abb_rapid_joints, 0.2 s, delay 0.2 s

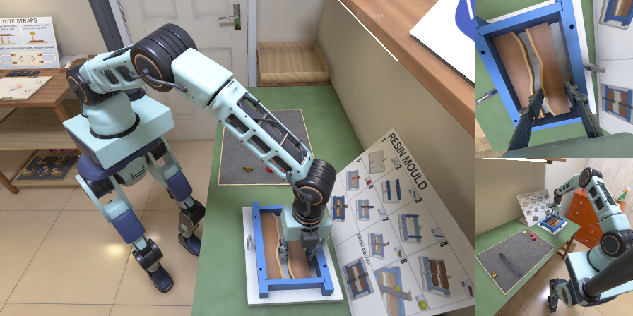R joints -3 62 9 65 -11 53 60, 659 84 56, 1 -1 -100, 73 68 0, 53. Torso joints 404. Base. Camera 765 -234 709, -49 52 -70, 76 65 -4
MoveAbsJ [-2.9,62.1,9.2,65.4,-10.7,53.1,60.5], vmax, fine, tool0;
g_MoveTo 52.7;
Set_torso [404.5];
Set_base [0.0,0.0,0.0];

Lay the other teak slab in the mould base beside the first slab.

MoveAbsJ [-2.9,61.7,9.2,65.4,-10.6,53.4,60.4], vmax, fine, tool0;
g_MoveTo 64.3;
